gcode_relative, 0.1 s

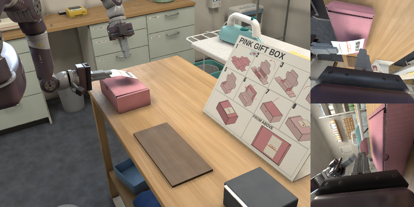R 446 51 128, 99 -5 -11, -11 0 -99, 0. L 550 92 167, -2 -42 -90, 100 -8 1, 0. Base. Camera 122 -992 596, 39 78 -50, 87 -48 -7

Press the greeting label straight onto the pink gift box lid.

T1 G91 G1 X0.0 Y0.0 Z0.0 A0.0 B0.0 C0.0 S0.0
T2 G91 G1 X0.0 Y0.0 Z0.0 A0.0 B0.0 C0.0 S0.1
